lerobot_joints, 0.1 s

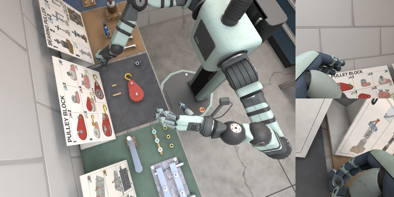R joints 105 6 34 73 57 4 26, 608 -214 21, -1 1 -100, 68 -74 -1, 15, tips 13 25 104, 20 53 106, 5 51 105, -9 34 53. L joints 150 103 76 132 48 -16 -24, 406 261 405, 31 -80 -52, -91 -8 -41, 81, tips 13 10 103, 18 -89 104, 3 -89 105, -11 -90 102. Torso joints 710. Base. Camera 526 368 957, -10 -28 -95, -95 32 1
{"right_j1.pos": 105.3, "right_j2.pos": 6.1, "right_j3.pos": 34.3, "right_j4.pos": 72.9, "right_j5.pos": 57.4, "right_j6.pos": 4.0, "right_j7.pos": 25.8, "right_grip.pos": 18, "right_thumb_x.pos": 12.6, "right_thumb_y.pos": 25.1, "right_thumb_z.pos": 104.5, "right_index_x.pos": 19.7, "right_index_y.pos": 53.5, "right_index_z.pos": 105.9, "right_middle_x.pos": 5.1, "right_middle_y.pos": 51.3, "right_middle_z.pos": 104.9, "right_ring_x.pos": -8.8, "right_ring_y.pos": 33.8, "right_ring_z.pos": 52.8, "left_j1.pos": 149.6, "left_j2.pos": 103.0, "left_j3.pos": 76.4, "left_j4.pos": 131.6, "left_j5.pos": 48.4, "left_j6.pos": -16.0, "left_j7.pos": -24.0, "left_grip.pos": 100, "left_thumb_x.pos": 12.6, "left_thumb_y.pos": 10.3, "left_thumb_z.pos": 103.3, "left_index_x.pos": 17.7, "left_index_y.pos": -89.0, "left_index_z.pos": 104.3, "left_middle_x.pos": 3.4, "left_middle_y.pos": -89.5, "left_middle_z.pos": 105.3, "left_ring_x.pos": -10.6, "left_ring_y.pos": -90.1, "left_ring_z.pos": 102.1, "t1.pos": 709.8, "forward.pos": 0.0, "left.pos": 0.0, "turn_left.pos": 0.0}

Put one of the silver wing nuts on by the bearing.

{"right_j1.pos": 111.9, "right_j2.pos": 9.5, "right_j3.pos": 34.2, "right_j4.pos": 82.3, "right_j5.pos": 53.4, "right_j6.pos": 7.0, "right_j7.pos": 20.4, "right_grip.pos": 0, "right_thumb_x.pos": 13.5, "right_thumb_y.pos": 35.1, "right_thumb_z.pos": 101.8, "right_index_x.pos": 18.7, "right_index_y.pos": 46.1, "right_index_z.pos": 103.7, "right_middle_x.pos": 5.1, "right_middle_y.pos": 47.2, "right_middle_z.pos": 103.2, "right_ring_x.pos": -8.8, "right_ring_y.pos": 33.8, "right_ring_z.pos": 50.8, "left_j1.pos": 149.6, "left_j2.pos": 103.0, "left_j3.pos": 76.6, "left_j4.pos": 131.7, "left_j5.pos": 48.5, "left_j6.pos": -16.0, "left_j7.pos": -23.9, "left_grip.pos": 100, "left_thumb_x.pos": 12.6, "left_thumb_y.pos": 10.3, "left_thumb_z.pos": 103.3, "left_index_x.pos": 17.7, "left_index_y.pos": -89.0, "left_index_z.pos": 104.3, "left_middle_x.pos": 3.4, "left_middle_y.pos": -89.5, "left_middle_z.pos": 105.3, "left_ring_x.pos": -10.6, "left_ring_y.pos": -90.1, "left_ring_z.pos": 102.1, "t1.pos": 709.9, "forward.pos": 0.0, "left.pos": -0.1, "turn_left.pos": 0.0}
